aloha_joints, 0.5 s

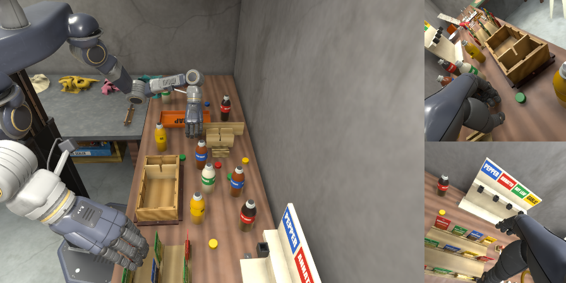R joints 82 70 -50 105 70 -96 8, 430 -411 350, 0 0 -100, 100 0 0, 96, tips 15 -12 123, 21 106 124, 4 106 125, -13 107 122, -28 104 102. L joints 55 36 -52 86 68 -100 -71, 442 222 121, -2 -2 -100, -14 99 -2, 18, tips 15 -30 124, 21 -63 125, 4 -64 126, -12 -63 122, -27 -66 109. Torso joints 645. Base. Camera 636 -624 834, -8 75 -66, 99 14 4
[0.954, 0.633, -0.905, 1.507, 1.179, -1.740, -1.233, 0.19, 0.015, -0.030, 0.124, 0.021, -0.063, 0.125, 0.004, -0.064, 0.126, -0.012, -0.063, 0.122, -0.027, -0.066, 0.109, 1.427, 1.226, -0.867, 1.839, 1.229, -1.677, 0.146, 1.00, 0.015, -0.012, 0.123, 0.021, 0.106, 0.124, 0.004, 0.106, 0.125, -0.013, 0.107, 0.122, -0.028, 0.104, 0.102, 0.645, 0.000, 0.000, 0.000]

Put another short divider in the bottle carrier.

[0.703, 0.940, -0.783, 0.946, 1.259, -1.613, -1.416, 0.18, 0.015, -0.031, 0.124, 0.021, -0.063, 0.125, 0.004, -0.063, 0.126, -0.012, -0.063, 0.122, -0.028, -0.066, 0.109, 1.428, 1.226, -0.866, 1.840, 1.230, -1.678, 0.146, 1.00, 0.015, -0.012, 0.123, 0.021, 0.106, 0.124, 0.004, 0.106, 0.125, -0.013, 0.107, 0.122, -0.028, 0.104, 0.102, 0.645, 0.000, 0.000, 0.000]
